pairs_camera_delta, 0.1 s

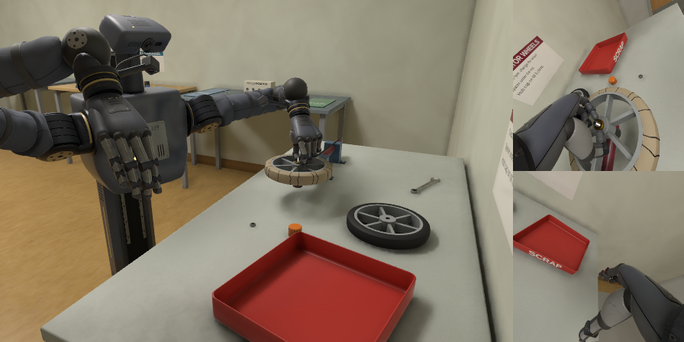R -196 10 587, 0 94 34, 67 26 -70, 96, tips 15 -12 123, 21 106 124, 4 106 125, -13 107 122, -28 104 102. L 121 -18 1001, 1 95 30, -21 -29 93, 11, tips 17 -28 106, 18 -65 108, 7 -43 74, -10 -40 66, -21 -39 60. Base. Camera 434, 0 -94 -35

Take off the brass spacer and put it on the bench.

R: position x=+0 y=+0 z=+0 thumb thumb_x=+0 thumb_y=+0 thumb_z=+0 index index_x=+0 index_y=+0 index_z=+0 ring ring_x=+0 ring_y=+0 ring_z=+0 little little_x=+0 little_y=+0 little_z=+0 | L: position x=+0 y=+1 z=+0 grip=-4 thumb thumb_x=+0 thumb_y=-2 thumb_z=+0 index index_x=+1 index_y=+5 index_z=+0 middle middle_x=+0 middle_y=+0 middle_z=+0 little little_x=+0 little_y=+0 little_z=+0
